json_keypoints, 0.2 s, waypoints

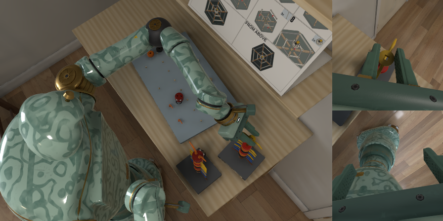R 282 -159 293, 0 0 -100, 0 -100 0, 110. L 599 18 268, 59 -40 -70, -55 -84 1, 25. Base. Camera 399 -243 1187, -6 40 -92, 99 -10 -11
{"right": {"points": [281.7, -159.1, 412.9, 281.5, -94.2, 292.8, 281.6, -224.2, 293.0]}, "left": {"points": [527.5, 66.0, 352.1, 586.6, -0.4, 268.5, 610.9, 36.8, 267.9]}, "base": [0.0, 0.0, 0.000]}

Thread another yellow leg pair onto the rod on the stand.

{"right": {"points": [281.9, -159.2, 412.8, 281.7, -94.4, 292.7, 281.7, -224.4, 292.9]}, "left": {"points": [524.4, 67.7, 345.4, 585.1, 5.5, 260.9, 604.3, 34.3, 260.6]}, "base": [-0.1, 0.2, 0.000]}
